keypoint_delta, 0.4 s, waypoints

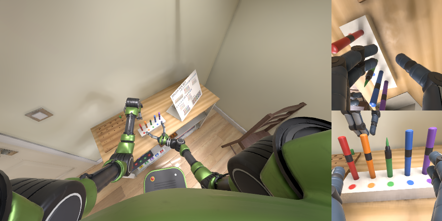R -86 833 367, -59 4 81, 81 0 59, 126, tips 0 -74 146, 12 70 148, -12 70 148. L -213 792 458, 2 99 -11, -17 11 98, 27, tips 0 22 145, 12 -21 147, -12 -22 146. Base. Camera 939, 0 84 54, 100 0 0

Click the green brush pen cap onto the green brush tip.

R511479481499493500499492500t500499500i500504499m500504499 L383525526493499501516503518t500500500i500500500m500500500 B500500500
